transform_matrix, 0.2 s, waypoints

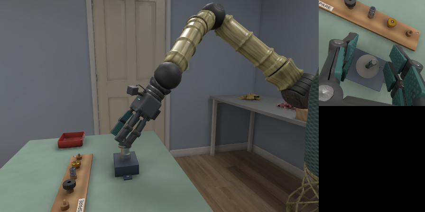R 873 -132 108, 64 7 -76, 12 -99 1, 53. Camera 931 462 313, -28 -94 -19, -96 28 0
matrix: 0.757 0.117 0.643 0.873 0.094 -0.993 0.070 -0.132 0.647 0.008 -0.763 0.108; gripper: 0.053

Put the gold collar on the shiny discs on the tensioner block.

matrix: 0.755 0.099 0.648 0.880 0.081 -0.995 0.057 -0.133 0.651 0.009 -0.759 0.124
